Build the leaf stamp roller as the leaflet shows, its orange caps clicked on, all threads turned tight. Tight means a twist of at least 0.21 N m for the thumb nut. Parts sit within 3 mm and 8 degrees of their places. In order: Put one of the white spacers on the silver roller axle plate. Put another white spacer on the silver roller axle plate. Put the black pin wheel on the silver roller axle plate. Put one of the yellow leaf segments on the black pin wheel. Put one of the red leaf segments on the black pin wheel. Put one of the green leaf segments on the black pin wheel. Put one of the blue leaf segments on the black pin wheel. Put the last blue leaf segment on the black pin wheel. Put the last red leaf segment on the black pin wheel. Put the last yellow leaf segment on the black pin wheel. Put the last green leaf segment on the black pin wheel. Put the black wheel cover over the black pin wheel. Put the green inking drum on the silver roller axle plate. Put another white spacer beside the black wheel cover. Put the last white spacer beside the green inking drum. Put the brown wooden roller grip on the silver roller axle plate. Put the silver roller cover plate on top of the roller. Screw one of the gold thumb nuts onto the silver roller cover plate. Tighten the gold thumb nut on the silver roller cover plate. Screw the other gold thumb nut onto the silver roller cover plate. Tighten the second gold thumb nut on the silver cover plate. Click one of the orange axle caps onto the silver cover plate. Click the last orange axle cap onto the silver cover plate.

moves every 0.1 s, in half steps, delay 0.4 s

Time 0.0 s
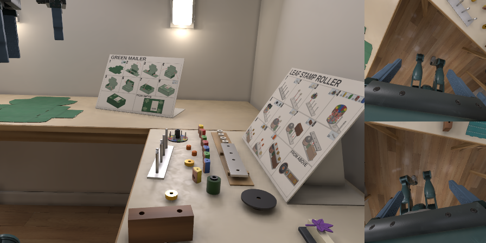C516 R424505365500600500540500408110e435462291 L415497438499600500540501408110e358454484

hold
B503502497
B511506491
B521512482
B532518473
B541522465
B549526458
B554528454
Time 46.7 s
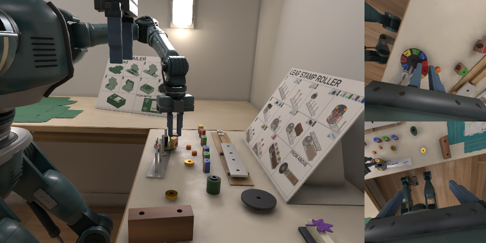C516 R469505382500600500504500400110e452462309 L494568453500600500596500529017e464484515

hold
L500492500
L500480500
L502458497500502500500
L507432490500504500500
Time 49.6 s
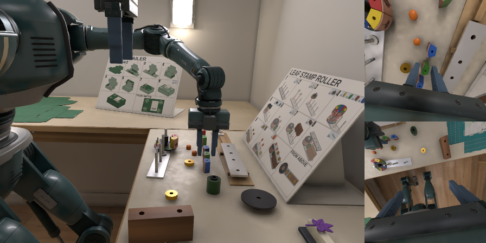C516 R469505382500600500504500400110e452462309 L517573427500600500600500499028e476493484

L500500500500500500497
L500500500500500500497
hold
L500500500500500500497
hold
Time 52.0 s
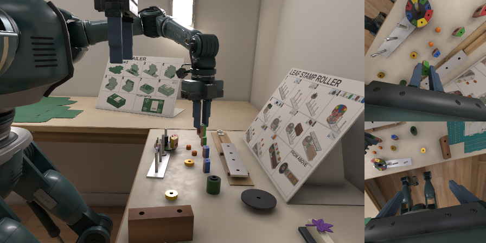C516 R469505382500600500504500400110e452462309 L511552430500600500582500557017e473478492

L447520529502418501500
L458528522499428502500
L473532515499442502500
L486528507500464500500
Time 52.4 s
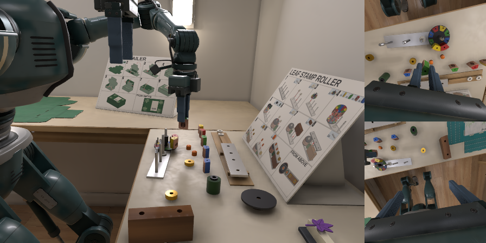C516 R469505382500600500504500400110e452462309 L498550436500600500532500595017e468471501

L493520503500482500500
L497512501500492500500
L499506502
L500502500
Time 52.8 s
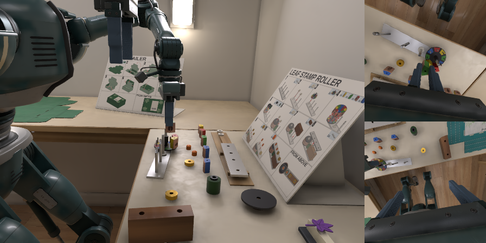C516 R469505382500600500504500400110e452462309 L489556441500600500480500598017e466470506

hold
hold
L500502500500498500500
L501506498
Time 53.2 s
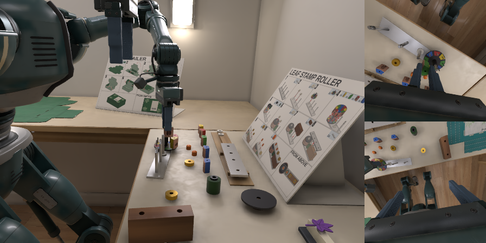C516 R469505382500600500504500400110e452462309 L488559442500600500471500596017e466471506

L501510498
L500510500
L499510502
L501510503
L501510503
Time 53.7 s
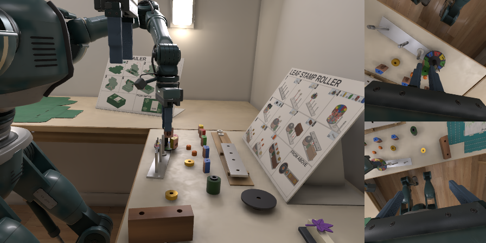C516 R469505382500600500504500400110e452462309 L488559441500600500470500595017e466472505

L502510501e502500494
L502510501
L500510500
L499510502
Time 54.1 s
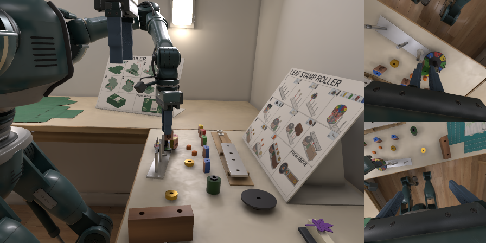C516 R469505382500600500504500400110e452462309 L488562442500600500470500595017e467473505

L500510500
L500510500
L500510500
L500510500
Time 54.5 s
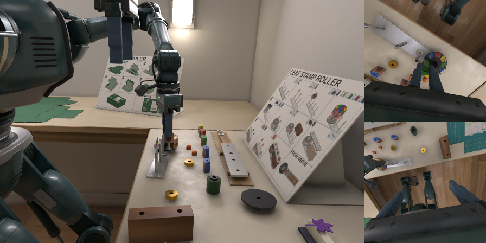C516 R469505382500600500504500400110e452462309 L488564442500600500470500595017e467473505

L500510500
L500510500
L500510500
L500508500
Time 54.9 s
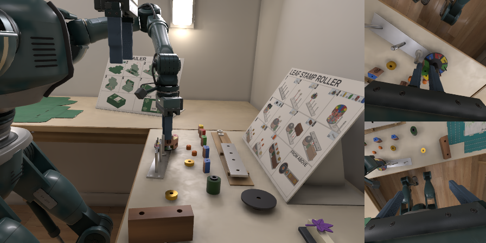C516 R469505382500600500504500400110e452462309 L488566442500600500470500595017e468474504

hold
hold
hold
L500500500500500500504
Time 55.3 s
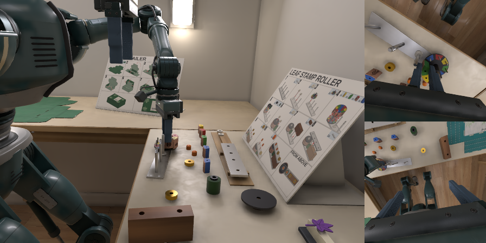C516 R469505382500600500504500400110e452462309 L488568442500600500470500595017e468476504

hold
L500494500
L500480500
L501458498500496500500
L504436493500490500500
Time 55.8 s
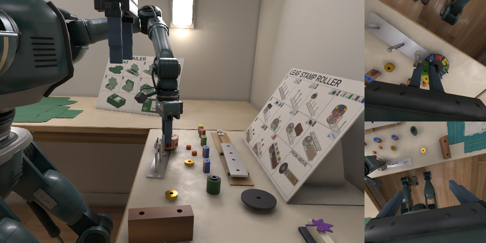C516 R469505382500600500504500400110e452462309 L488569442500600500470500595021e468476504

L520436477500470500500
L548458450499442502500
L567484429499424502500e525494420
L573496421499416502500
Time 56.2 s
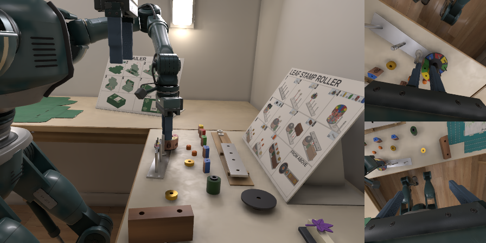C516 R469505382500600500504500400110e452462309 L488564442500600500469500595021e467474505

L570502424500416500500
L568512428500418500500
L560524437498426499500
L545534451498438499500
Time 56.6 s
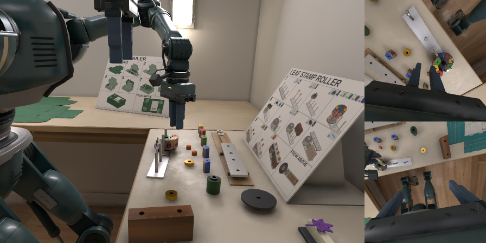C516 R469505382500600500504500400110e452462309 L497555433500600500436500577021e470470495

L530536470498456499500
L517530485498476499500
L509520494501488498500
hold
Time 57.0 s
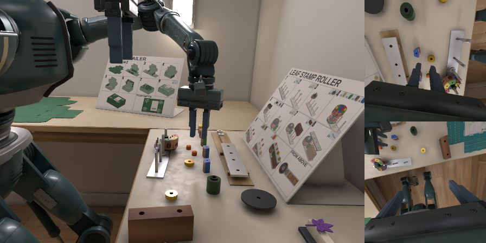C516 R469505382500600500504500400110e452462309 L512557418499600500404499528021e474475476

hold
hold
L500514500498502499507
L501526498
